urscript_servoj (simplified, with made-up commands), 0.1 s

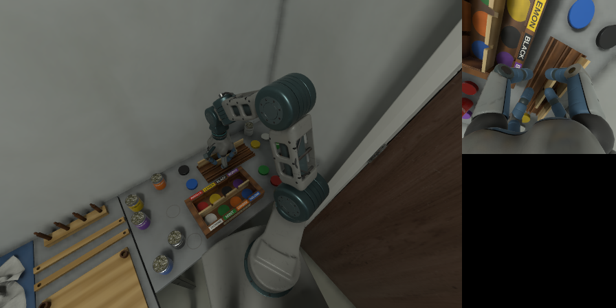R joints 46 -70 20 113 1 48 25, 502 25 110, 0 -1 -100, 100 -3 0, 40, tips 0 -29 158, 29 0 158, 0 29 158, -29 0 158. Torso joints 542. Base. Camera 13 140 759, 61 -20 -77, -31 -95 0
servoj([0.7961, -1.2169, 0.3404, 1.9723, 0.0090, 0.8303, 0.4401])
rq_move(192)
set_thumb([0.000, -0.029, 0.158])
set_index([0.029, 0.000, 0.158])
set_middle([0.000, 0.029, 0.158])
set_ring([-0.029, 0.000, 0.158])
set_torso([0.542])
set_base([0.000, 0.000, 0.0000])

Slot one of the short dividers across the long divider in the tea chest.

servoj([0.7653, -1.1464, 0.3837, 1.9053, 0.0081, 0.8555, 0.5681])
set_index([0.030, 0.000, 0.158])
set_middle([0.000, 0.030, 0.158])
set_base([0.000, 0.000, 0.0003])
